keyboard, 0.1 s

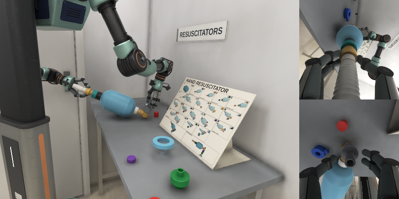R 16 296 1050, -31 95 2, 32 12 -94, 58, tips 0 -38 145, 12 37 146, -12 37 146. L -363 243 1072, 93 32 -19, 35 -93 13, 32, tips 0 25 145, 12 -25 146, -12 -24 145. Base. Camera 396, 1 25 97, 100 -4 0

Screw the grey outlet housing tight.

R> d3 r9 L> x15
